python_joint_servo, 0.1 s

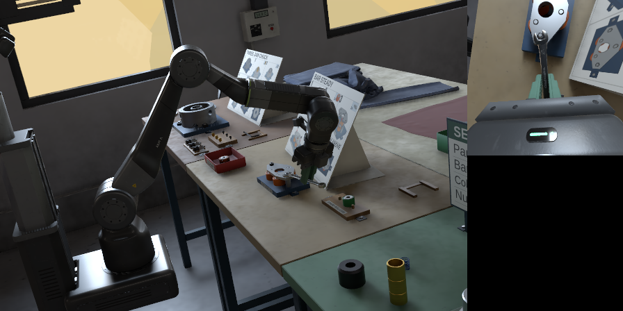R joints 9 45 63 22 85 -123, 602 -58 63, -15 41 -90, 94 34 0, 12. Torso joints 411. Base. Camera 116 -1507 697, 18 93 -33, 95 -25 -17
arm.servo_j([0.151, 0.793, 1.095, 0.391, 1.490, -2.153])
arm.gripper.move(0.012)
torso.move(0.411)
base.move(0.000, 0.000, 0.000)

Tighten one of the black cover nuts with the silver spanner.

arm.servo_j([0.170, 0.753, 1.163, 0.419, 1.426, -2.082])
arm.gripper.move(0.000)
